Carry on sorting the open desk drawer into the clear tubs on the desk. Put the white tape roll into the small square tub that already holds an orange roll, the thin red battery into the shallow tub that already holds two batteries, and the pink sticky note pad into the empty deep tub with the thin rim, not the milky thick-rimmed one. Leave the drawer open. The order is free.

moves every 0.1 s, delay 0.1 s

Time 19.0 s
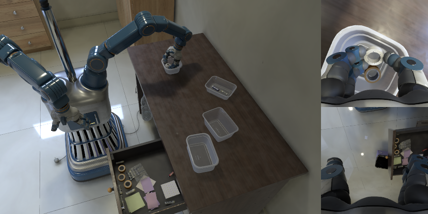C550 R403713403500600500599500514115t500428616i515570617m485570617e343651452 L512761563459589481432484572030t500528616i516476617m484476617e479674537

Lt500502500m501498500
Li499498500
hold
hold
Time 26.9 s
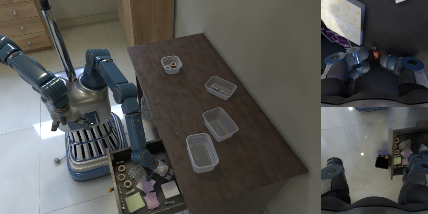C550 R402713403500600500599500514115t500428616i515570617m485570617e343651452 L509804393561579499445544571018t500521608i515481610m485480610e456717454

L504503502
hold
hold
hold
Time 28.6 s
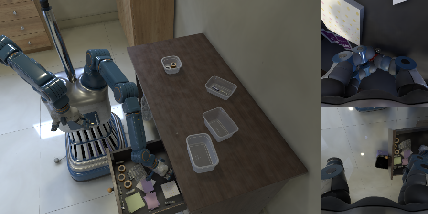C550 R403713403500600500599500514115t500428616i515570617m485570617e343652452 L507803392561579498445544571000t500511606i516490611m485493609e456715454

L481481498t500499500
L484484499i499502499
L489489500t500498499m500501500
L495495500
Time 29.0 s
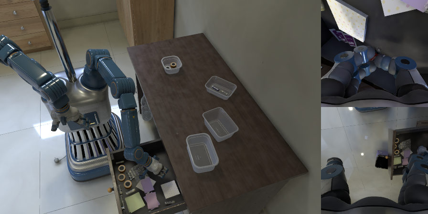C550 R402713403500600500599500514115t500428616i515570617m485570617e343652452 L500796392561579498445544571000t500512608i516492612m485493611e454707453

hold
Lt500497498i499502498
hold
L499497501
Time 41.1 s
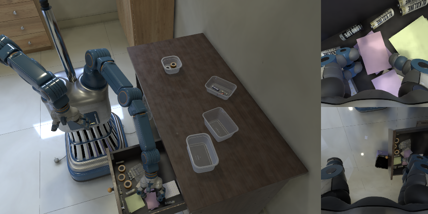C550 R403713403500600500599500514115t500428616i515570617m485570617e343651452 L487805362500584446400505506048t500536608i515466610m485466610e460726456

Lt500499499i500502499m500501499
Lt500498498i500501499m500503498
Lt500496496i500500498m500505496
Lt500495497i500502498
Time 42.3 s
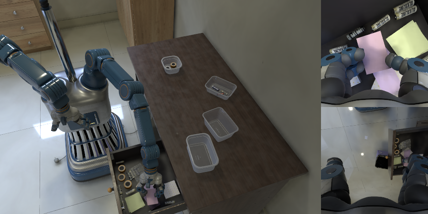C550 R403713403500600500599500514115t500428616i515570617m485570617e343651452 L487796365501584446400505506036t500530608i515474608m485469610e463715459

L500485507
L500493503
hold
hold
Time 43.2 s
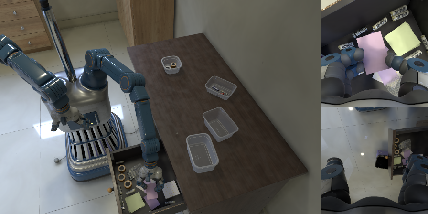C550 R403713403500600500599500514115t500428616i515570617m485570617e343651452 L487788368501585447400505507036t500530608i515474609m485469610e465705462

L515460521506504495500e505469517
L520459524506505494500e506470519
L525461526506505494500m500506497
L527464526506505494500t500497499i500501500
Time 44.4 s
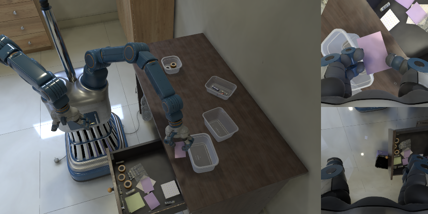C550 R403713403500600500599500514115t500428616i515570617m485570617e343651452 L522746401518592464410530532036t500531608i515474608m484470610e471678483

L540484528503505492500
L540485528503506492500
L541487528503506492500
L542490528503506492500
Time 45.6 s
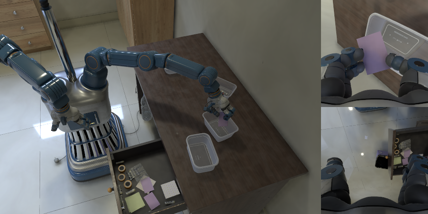C550 R403713403500600500599500514115t500428616i515570617m485570617e343651452 L576738437541585466439553559036t500531608i515474608m484470610e485702491

hold
L500500499
L500500500500501500500
hold
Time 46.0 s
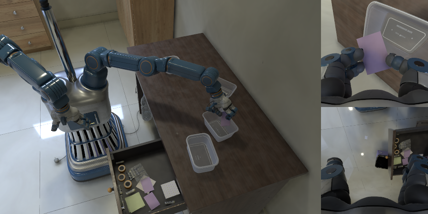C550 R403713403500600500599500514115t500428616i515570617m485570617e343651452 L577738438542584466440554559036t500531608i515474608m484470610e486705489

hold
L499511500e502488511
L498524500499499501500e505485516
L497531500499499502500m501504499
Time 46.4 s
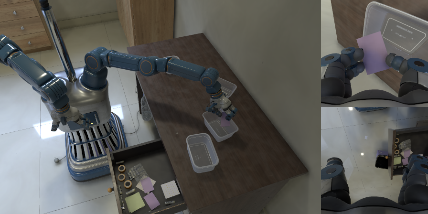C550 R402713403500600500599500514115t500428616i515570617m485570617e343652452 L577741438542584466440554560036t500531608i515474608m484470610e486703491

L497532499
L498529499500500501500
L499523501
L500519501
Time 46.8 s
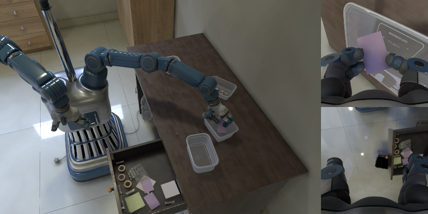C550 R403713403500600500599500514115t500428616i515570617m485570617e343651452 L576755438540585466439553559036t500531608i515474608m485470610e488704495

L499516500
L500509500
L500503500
hold
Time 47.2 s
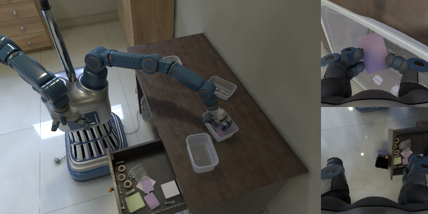C550 R403713403500600500599500514115t500428616i515570617m485570617e343651452 L576761438540585466439553559036t500531608i515474608m485470610e488706495

hold
Lt500498499
Lt500499500m500501500
Lt500501500m500499500
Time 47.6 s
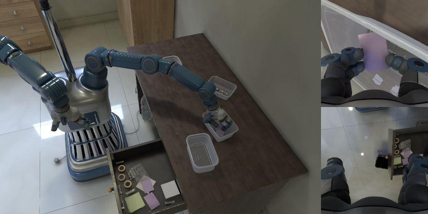C550 R403713403500600500599500514115t500428616i515570617m485570617e343651452 L576761437540585466439553559036t500530608i515474608m485470610e488706495

Lt500502500i500498500m500498500
Lt500503500i500497500m500497500
Lt500504500i500494501m500496500
hold
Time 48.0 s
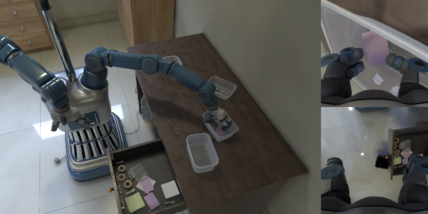C550 R403713403500600500599500514115t500428616i515570617m485570617e343651452 L576761437540585466439553559039t500532608i515472608m485469610e488706495

Li500495501
hold
Lm500500499
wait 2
L500498501
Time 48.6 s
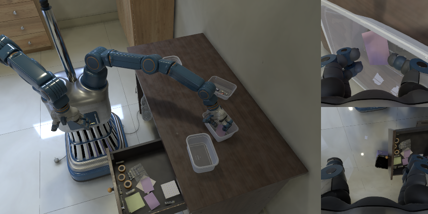C550 R403713403500600500599500514115t500428616i515570617m485570617e343651452 L576761437540585466439553559045t500535608i515467609m485467609e488706495

L500490501
L500480501
L499469500
L498462501
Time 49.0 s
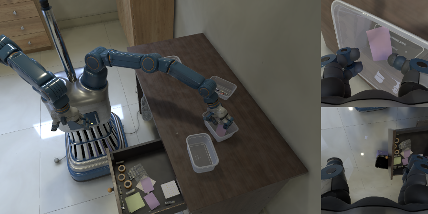C550 R403713403500600500599500514115t500428616i515570617m485570617e343651452 L576755438540585466438553559045t500535608i515467609m485467609e488704495

L490459505
L481457511
L474457516
L470461517
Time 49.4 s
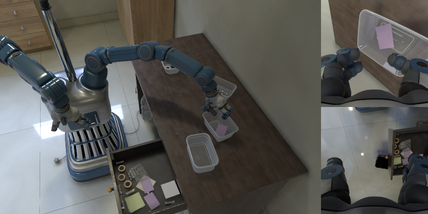C550 R403713403500600500599500514115t500428616i515570617m485570617e343651452 L570737441540585466439553559045t500535608i515467609m485467609e484689500

L470467516
L473472514
L481479510
L489487506
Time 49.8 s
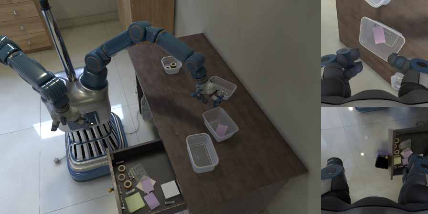C550 R402713403500600500599500514115t500428616i515570617m485570617e343652452 L558723447540585466439553559045t500535608i515467609m485467609e475668510

L495495503
L498498501
Le503502503
hold
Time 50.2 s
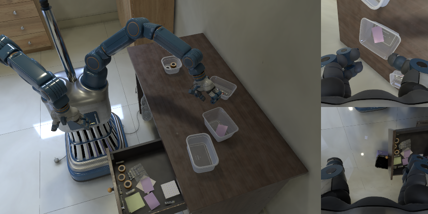C550 R403713403500600500599500514115t500428616i515570617m485570617e343651452 L556721448540585466439553559045t500535608i515467609m485467609e472665512

hold
hold
hold
hold
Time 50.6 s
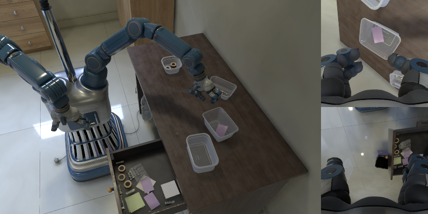C550 R402713403500600500599500514115t500428616i515570617m485570617e343651452 L556721448540585466439553559045t500535608i515467609m485467609e473665513

hold
hold
hold
hold
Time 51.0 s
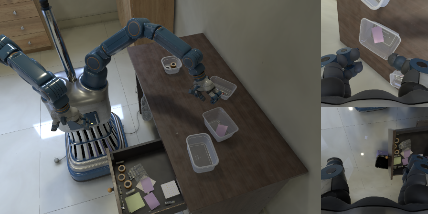C550 R403713403500600500599500514115t500428616i515570617m485570617e343651452 L556721448540585466439553559045t500535608i515467609m485467609e473665513

hold
hold
hold
hold
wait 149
done
